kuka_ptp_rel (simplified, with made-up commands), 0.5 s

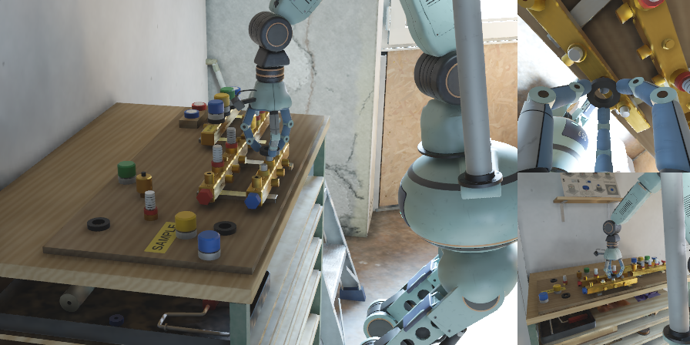R joints -30 9 118 -6 44 100, 335 200 100, 0 1 -100, 40 -92 -1, 37, tips 0 -26 146, 23 13 146, -23 13 146. Torso joints 243. Base. Camera 3 1830 700, 20 -91 -37, -98 -21 0

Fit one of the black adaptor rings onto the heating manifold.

PTP_REL {A1 0.56, A2 1.42, A3 0.05, A4 0.85, A5 -0.98, A6 -1.08}
GRIP(22.0)
